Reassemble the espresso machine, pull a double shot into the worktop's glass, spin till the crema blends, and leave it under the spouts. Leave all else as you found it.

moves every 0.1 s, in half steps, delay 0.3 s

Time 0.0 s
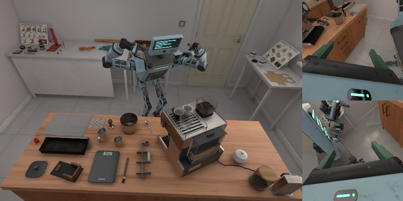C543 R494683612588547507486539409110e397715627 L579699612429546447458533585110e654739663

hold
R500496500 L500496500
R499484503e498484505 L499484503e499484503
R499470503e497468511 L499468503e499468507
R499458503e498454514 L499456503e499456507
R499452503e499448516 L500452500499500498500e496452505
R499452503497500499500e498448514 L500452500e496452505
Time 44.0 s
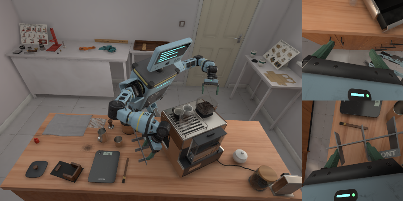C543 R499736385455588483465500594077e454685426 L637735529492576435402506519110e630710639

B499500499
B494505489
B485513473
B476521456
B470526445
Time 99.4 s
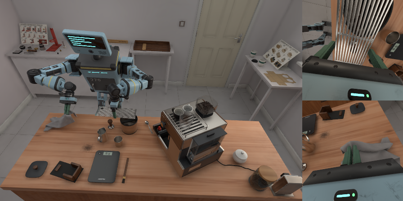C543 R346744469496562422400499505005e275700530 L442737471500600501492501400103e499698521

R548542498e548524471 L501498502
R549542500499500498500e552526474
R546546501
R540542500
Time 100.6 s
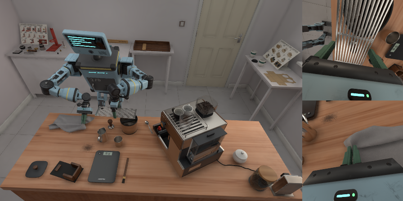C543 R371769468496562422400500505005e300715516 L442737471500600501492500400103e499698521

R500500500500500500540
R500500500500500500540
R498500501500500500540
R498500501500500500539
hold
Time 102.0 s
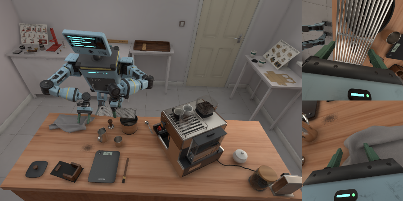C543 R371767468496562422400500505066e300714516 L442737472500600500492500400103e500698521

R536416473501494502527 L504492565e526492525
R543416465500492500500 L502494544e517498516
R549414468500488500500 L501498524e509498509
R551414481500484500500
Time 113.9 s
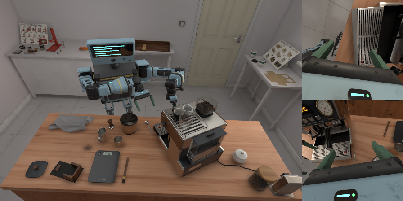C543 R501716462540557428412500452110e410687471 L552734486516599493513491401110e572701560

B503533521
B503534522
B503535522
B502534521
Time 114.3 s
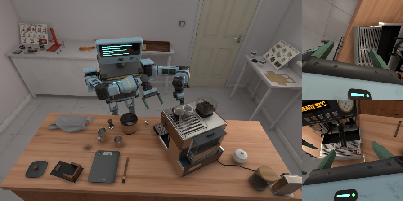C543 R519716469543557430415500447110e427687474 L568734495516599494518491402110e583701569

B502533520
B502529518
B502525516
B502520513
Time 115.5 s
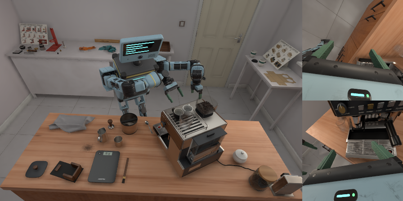C543 R559716489552557436422500437110e467687482 L605734522516599496530491405110e611701597

R493512499500502500500
R485526497500506500500
R474548498500512500500
R463568499500516500500
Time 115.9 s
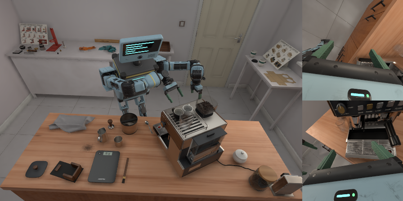C543 R559716489552557436422500437110e467687482 L604734521517599496530491405110e610701597

R455584496500518500500
R451592496500520500500e499538489
R452590498502520499500e504516500
R459578499500518500500e505512502
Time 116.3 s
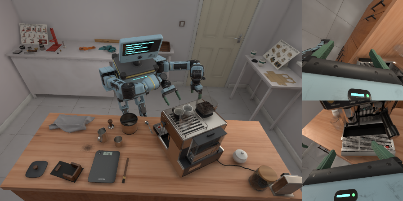C543 R554726489546557432418500443110e467692480 L604734521517599496530491405110e611701597

R470554499501512502500e505516502
R481536498501508502500e503506501
R490516498e505496504
Re501496502
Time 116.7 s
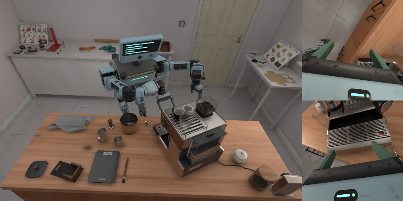C543 R544745488537557426410500456110e468697479 L604734521517599496530491405110e611701597

hold
hold
hold
hold
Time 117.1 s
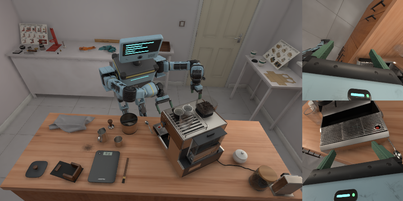C543 R541750488534557425409500459110e468698480 L604734521517599496530491405110e611701597

hold
R499500498
hold
hold
hold
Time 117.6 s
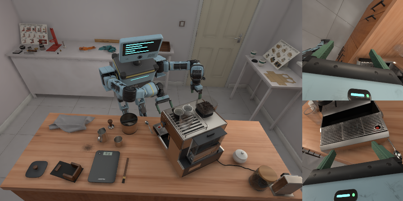C543 R541750488533557425409500459110e468698480 L604734521517599496530491405110e610701597

R503512496
R505528493
R509554487
R514574479
R515572477502502499500
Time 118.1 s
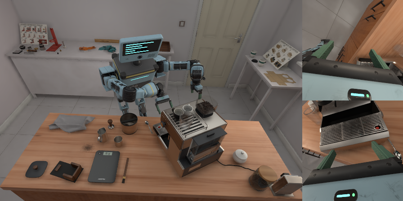C543 R541751487534557425409500459110e468698480 L604734521517599496530491405110e610701597

R517558476
R516534474
R514514470
R515500463e495492496
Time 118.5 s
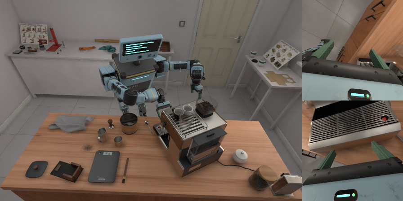C543 R544764483533557425408500460110e469707480 L604734521517599496530491405110e610701597

R518496457
R521494453
R521496453
R519496454
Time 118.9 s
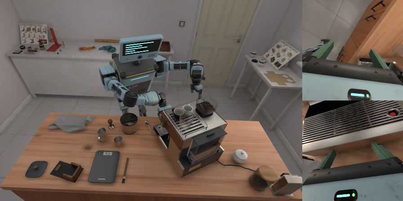C543 R547769477533558425408500460110e469709480 L604734522517599496530491405110e610701597

R520496456
R518498464
R513498473
R508498485
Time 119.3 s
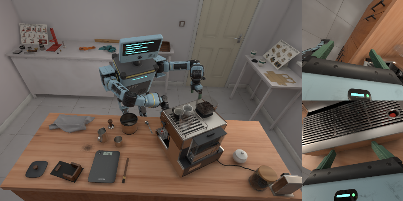C543 R551768467533558425408500460110e468709479 L604734521517599496530491405110e611701597

hold
hold
hold
R502500495
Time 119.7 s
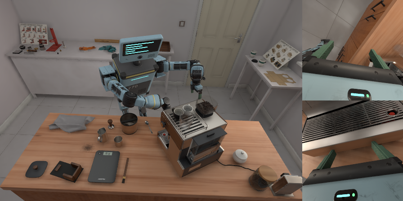C543 R554767461533558425408500460110e468709479 L604734521517599496530491405110e611701597

R504500491
R505500488
R503500489
R503500489498498501500
R505500488
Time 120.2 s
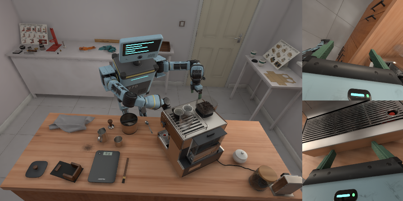C543 R555767459533558425408500460110e468709479 L604734522517599496530491405110e611701597

R505500488500500500500
R506500490
R504500491
R504500491
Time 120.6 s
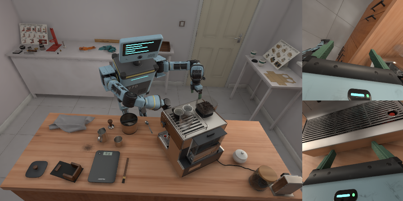C543 R556767457533557425409500459110e468710479 L604734522517599496530491405110e611701597

R505500488
R505500488
R503500489
R505500488
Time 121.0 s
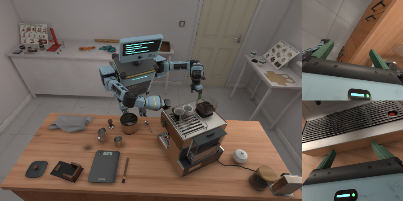C543 R557767455533557425409500460110e468710479 L604734522517599496530491405110e611701597

R506500486
R506500481
R501502497500500500500
R498502496
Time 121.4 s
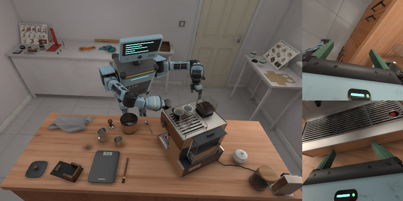C543 R557767454533558425409500459110e469710479 L604734522517599496530491405110e611701597

R498504496
hold
hold
hold
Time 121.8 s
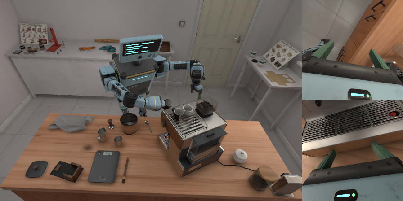C543 R557767454533558426409500459110e469710479 L604734521517599496530491405110e611701597

R494496505497500499500 L502492504501504497500
R485490519497500499495 L500480509501510493500
R473482539 L500460518500516487500
R457472549498502501483 L500444527502524481500
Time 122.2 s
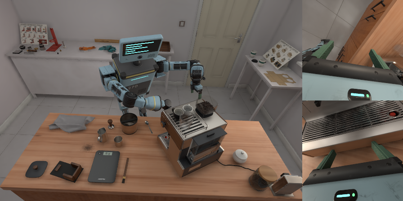C543 R557767454533558425409500459110e469710479 L604734522517599496530491405110e611701597

R436460542498506501500e492486493 L500426536502534474500e495464530
R421450529500508500480e458456474 L500414540502540470500e491450540
R413444522502506499500e450444472 L500406540502542468500e490452546
R408448518501508502487 L499408541502542468500e489464544
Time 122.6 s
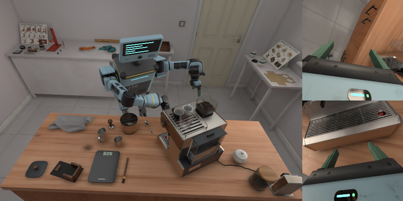C543 R550762463533556424408499460088e466707477 L605724526527596494514490402110e610699599

R410442512500510500500 L500404540497540468500
R408448509500510500497 L500408540495540469500
R406450501501510502500e437460483 L499406538493540470500
R404452493501512502500e432438490 L499404537492540471500
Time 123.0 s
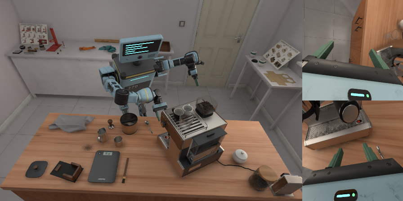C543 R531750468529556423406500465061e456698471 L605704535546587482480490403110e608689609

R402456485500512500500e427440493 L496404536487542471500
R401462478501512502500e419460490 L496406536484542472500
R403466469501512502500e407476489 L494404537484542472500e497518529
R405468459500514500500e400482493 L493404535484540472500e498516519
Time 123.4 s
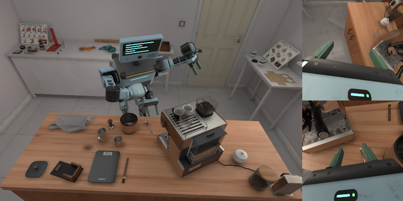C543 R511739468523556421404500472058e441688468 L605683543556573461449493414110e607688618

R406480452501514502500e396496495 L495422530485534476500e500518513
R409478445498512501500e396498504 L495430525486530480500
R411490440500512500500e394510507 L496454518491520487500
R415494435500512500500e396514513 L497470513495512491500
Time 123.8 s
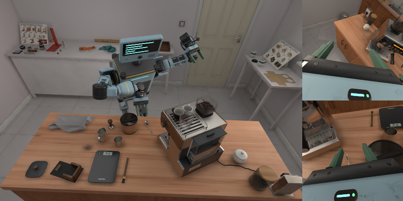C543 R490732460516557419402500481058e421682465 L603662551553556436424497435110e606691625

R420498431500512500500
R421502428501512502500 L500498500
R422506427501512502500
R422508427500512500500
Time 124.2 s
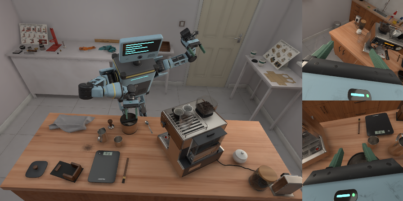C543 R471730447509556418401500489058e398683467 L602653555548547426416501446110e605692627

R424512426500510500500
R425514428498510501500
R426516430498510501500
R426518430499510498500
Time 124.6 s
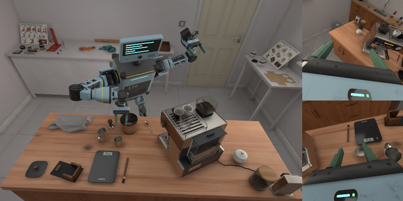C543 R453731431502557418400500498058e379690472 L602653555548547426416500446110e605692628

R424520431499510498500e457524526
R422520432500510500500e464516525
R419520434500510500500e469516523
R419522438500510500500
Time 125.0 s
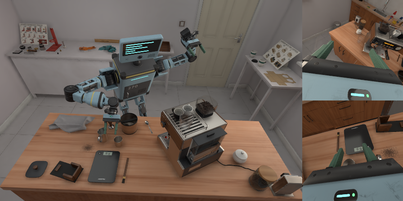C543 R437735416496557418400500506058e366698478 L602653555548547426416500446110e605692628

R418522441498510501500
R415520443498510501500 L500498500
R412522446500510500500
R410522452500508500500
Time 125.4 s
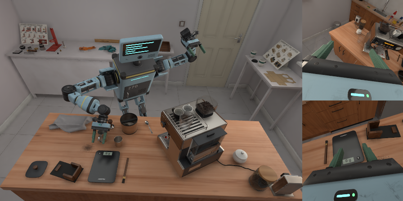C543 R419740402489557419401500513058e359702483 L602653555548547426416500446110e605692627

R408522457500508500500
R408520460499510498500
R411518462499508498500
R423516468500506500500
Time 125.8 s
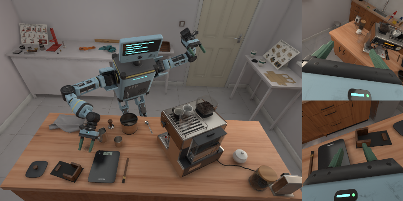C543 R399745390483557419402500520058e355706487 L602653555548547426416500446110e605692627

R443512480500506500500e495500503
R467506488498504501500e498494501
R486500494
R496500497
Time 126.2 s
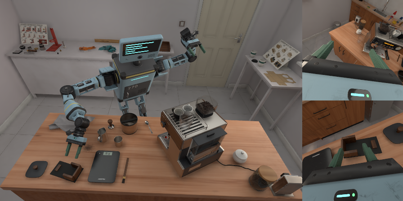C543 R381749383479557421403500526058e352708490 L602653555548547426416500446110e605692627

hold
hold
hold
hold
R501500502
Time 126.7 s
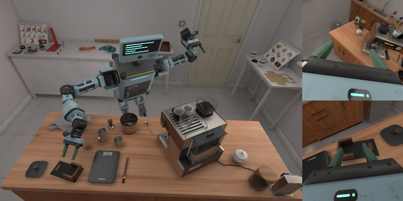C543 R378750382478556420404500527058e352707490 L602653555548547426416500446110e605692627

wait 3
B503499495
B512495482
B525489464
B536484449
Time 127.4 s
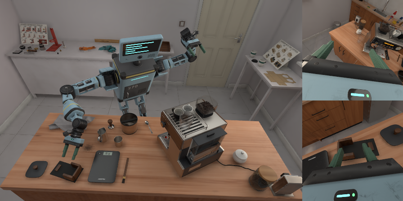C543 R378750382478556420404500527058e352707491 L602653555548547426416500446110e605692627

B541481441
L498500492500500500500 B540481442
R499500503 B534484450
B524489464
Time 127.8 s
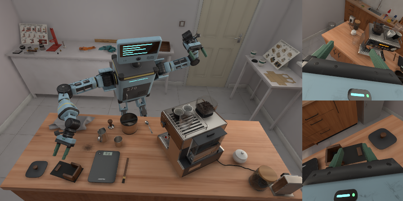C543 R360749382470556423407500536058e344707492 L600653532540547421411500455110e609692603

B511495482
hold
hold
hold
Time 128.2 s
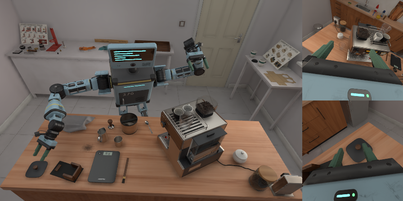C543 R330750382459557428413500550058e331707495 L590653494528547416405500469110e611692565

hold
hold
hold
hold
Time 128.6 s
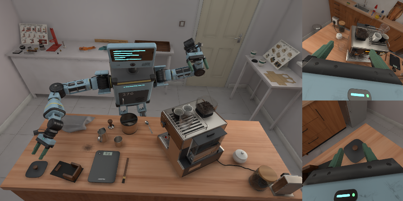C543 R329749384459556428414500550058e331707495 L590653495527547416405500469110e611692564

hold
hold
R496512493
R491524487
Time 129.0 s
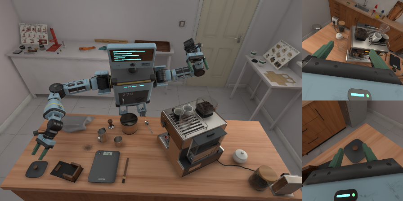C543 R329750384459556428414500550058e331707495 L589653494527547416405500469110e611692564

R481544476502500499500
R476560467
R479562468502498499500
R485556474
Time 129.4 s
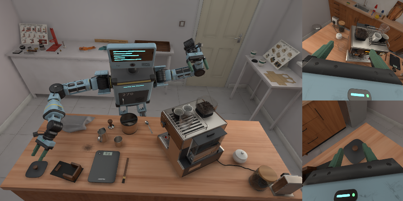C543 R328752382459556429414500550058e331707494 L589653494527547416405500469110e611692563

R488542481
R494528488
R497514495
hold
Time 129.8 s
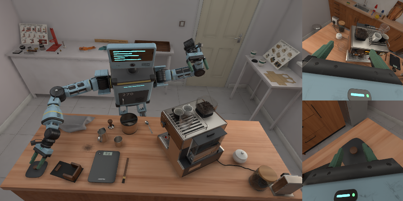C543 R323765375459558429413500550058e335709486 L589653493527547416405500469110e611692563

hold
R500500500500500500460
R500500500500500500460
R500500500500500500460
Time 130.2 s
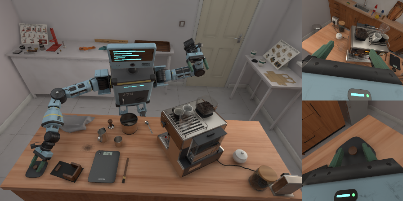C543 R322769374459557429413500550058e337710484 L589653494527547416405500469110e611692563

R500500500500500500465
hold
hold
hold
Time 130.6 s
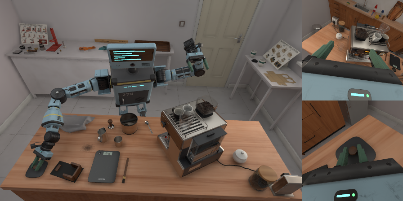C543 R322769374459557429413500550025e337710484 L589653494527547416405500469110e611692563

hold
R501488502
R502470504502500499500
R506442504502498499500e490480516
R514420506500496500500e487478522
R543420514500488500500e481486530
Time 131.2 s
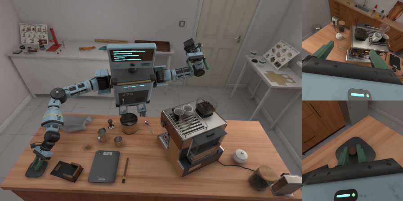C543 R323767374459558429413500550025e337709484 L589653493527547416405500469110e611692563

R572432522500478500500e481492532
R587442525500474500500
R591442525499472498500
R595446528500472500500
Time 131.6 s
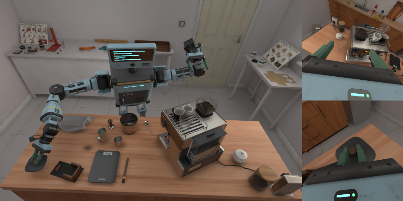C543 R330752376465558427410500543024e334706489 L589653494527547416405500469110e611692563

R595444528500472500500
R595444528500472500500
R594444526500470500500
R592446527500470500500
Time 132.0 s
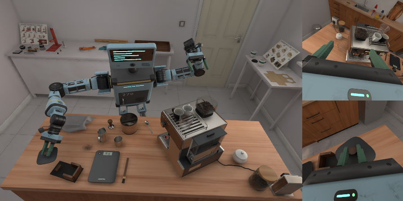C543 R350739382481558421403500524024e331706496 L589653494527547416405500469110e611692563

R595444528499472498500
R596444530500472500500
R594446531502472499500e508476489
R594446531502472499500e512470487
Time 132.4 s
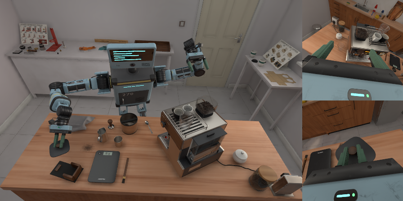C543 R370727388498558418400500502024e330705497 L589653494527547416405500469110e611692563

R593444529500472500500
R593446529500472500500
R594442531500472500500
R592446531500472500500
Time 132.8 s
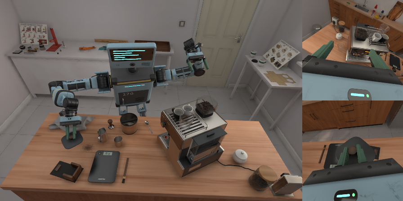C543 R391715395515558420402500481024e332700494 L589653494527547416405500469110e611692564

R594444531500472500500
R594444531500472500500
R592446531499472498500
R592446531501472497500
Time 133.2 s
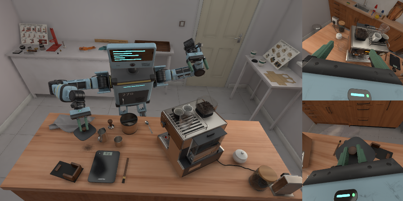C543 R411702401532558425408500461024e336693489 L589653494527547416405500469110e611692564

R592444531500470500500
R593444533500470500500
R593446533500472500500e546458472
R593446533500472500500e550456475
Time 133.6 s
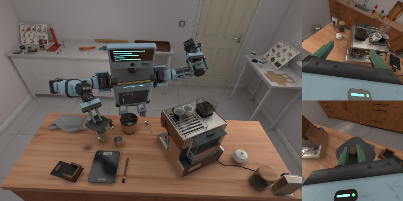C543 R432690408547558433418501442024e343686482 L589653494527547416405500469110e611692564

R592444534499472498500e554458474
R592444534499472498500
R592444534500472500500
R591448532500472500500
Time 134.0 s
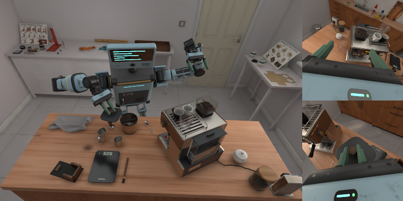C543 R452678415560558445433500426024e353676475 L589653494527547416405500469110e611692563

R589446533499472498500
R583448531499474498500
R573454528500478500500e563474488
R553468520500484500500e546480494
